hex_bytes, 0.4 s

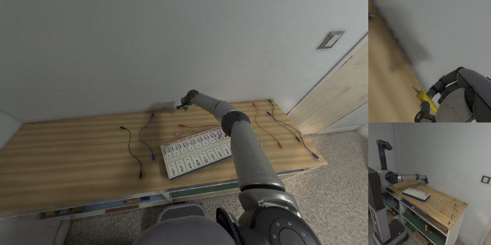R 1 595 581, 0 100 0, -35 0 94, 1, tips 15 29 89, 16 46 91, 6 38 53, -9 36 47. Base. Head -8 52. Camera 673, 0 79 61, 100 0 0

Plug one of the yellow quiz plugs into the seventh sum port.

8847C74827967436E3FFF800800800800800800800800800800800800800800800800800
